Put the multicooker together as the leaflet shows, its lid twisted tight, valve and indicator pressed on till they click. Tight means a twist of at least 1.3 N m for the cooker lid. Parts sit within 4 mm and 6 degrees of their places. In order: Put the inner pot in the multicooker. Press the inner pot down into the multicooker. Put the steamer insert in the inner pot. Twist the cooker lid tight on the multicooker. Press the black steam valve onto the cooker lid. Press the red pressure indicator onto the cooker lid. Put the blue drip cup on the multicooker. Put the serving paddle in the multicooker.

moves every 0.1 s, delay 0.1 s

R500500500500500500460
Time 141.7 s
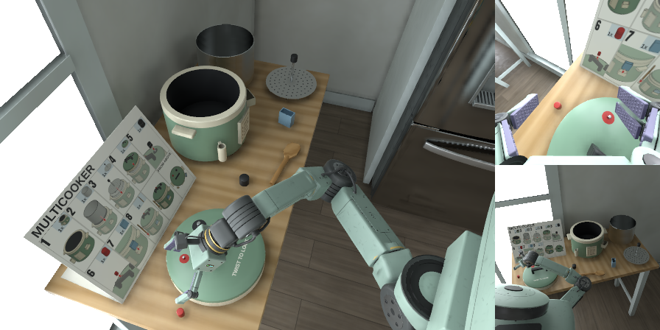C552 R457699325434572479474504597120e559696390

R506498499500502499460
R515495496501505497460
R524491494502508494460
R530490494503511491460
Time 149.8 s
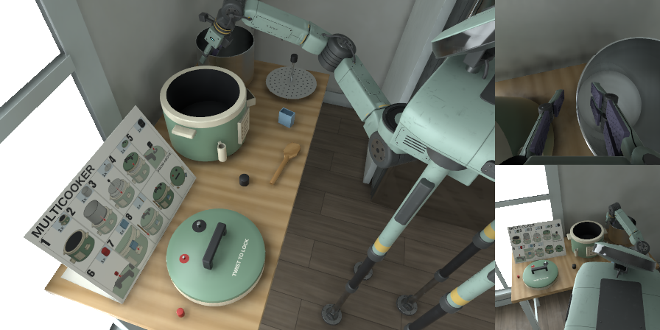C552 R462687524458588525551500586046e571666497

hold
hold
R500500500500501500460
R500500500500501500460
R500500500500500500460
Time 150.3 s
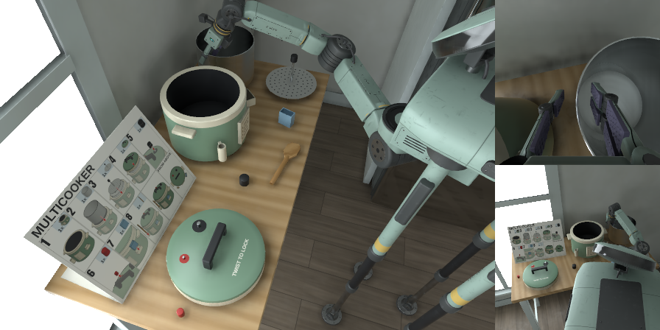C552 R462687524458587525551500586044e571666497

R500500500500500500461
hold
hold
hold
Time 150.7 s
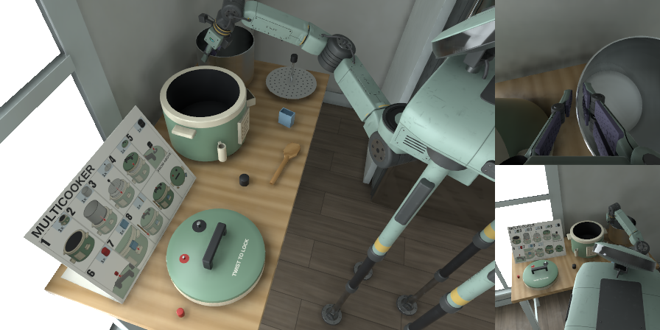C552 R462687524458587525552500586013e571666497

hold
R499500499500499500500
hold
hold
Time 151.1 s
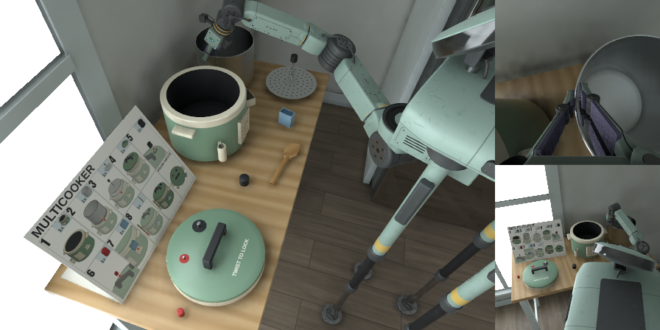C552 R462687524459587525552500585007e571666497

hold
hold
hold
R500492501507499496500
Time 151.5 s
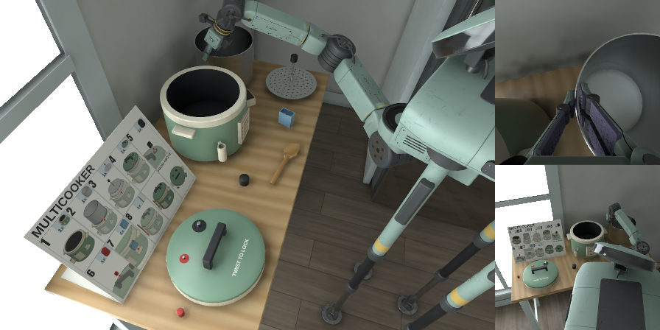C552 R462687524458588524552501586006e571667497

R501485501512499493500
R502478499513500493500
R506474498511500495500
R514463494509500496500
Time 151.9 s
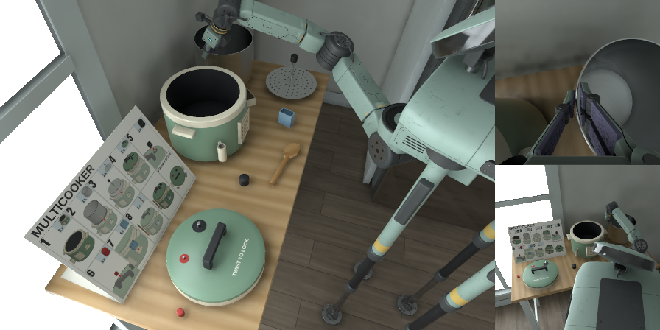C552 R462684524463587532551490585007e569662494

R520454488507499497500
R523448482
R524448480504499498500e511477493
R524449476503498498500e511479493
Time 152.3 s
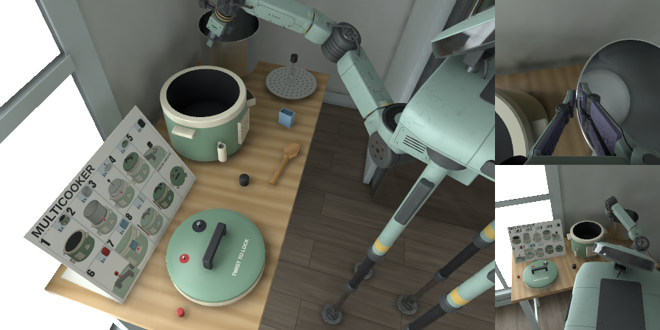C552 R469668520466586538550483585007e572653492

R523452473503497499500e512477492
R521453469503496499500e512476490
R520455465503496499500e510476488
R517457460503495499500e507478487
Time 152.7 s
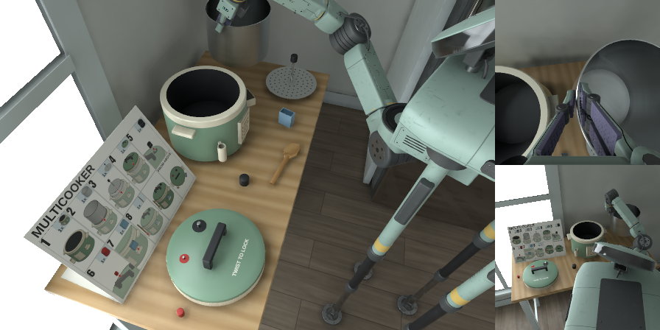C552 R478648509465586536547483586007e576644489

R515462457503494499500e505479487
R510467451503492499500e502481486
R506473447503491499500e496486487
R500480444503490499500e489493488
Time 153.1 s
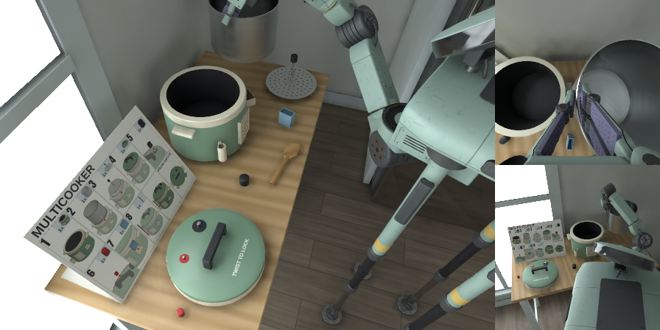C552 R485633492462586533540483590007e578636485

R495487442502488499500e484496489
R489494443502487499500
R484499443503486499500
R479503445503486500500
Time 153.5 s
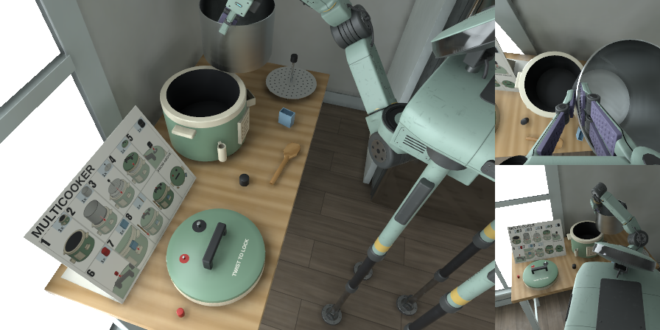C552 R483628468457587526525484595007e572634480

R475506447503485500500
R473506452502486500500e472504483
R472504458503488500500e472505481
R476502467503492500500e478501481
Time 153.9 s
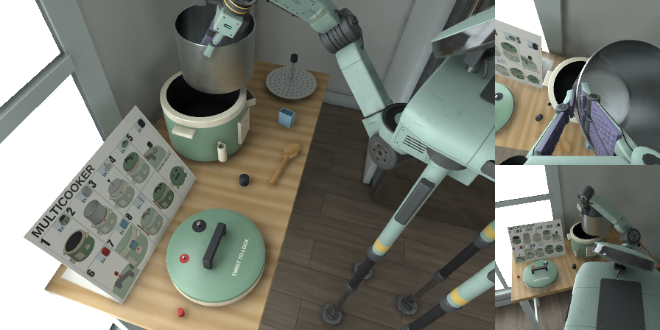C552 R473631447453587517505484599007e562634474

R484499479e487498485
R493497490e495498491
R498497497503500500500e500499496
R500497500e502499499
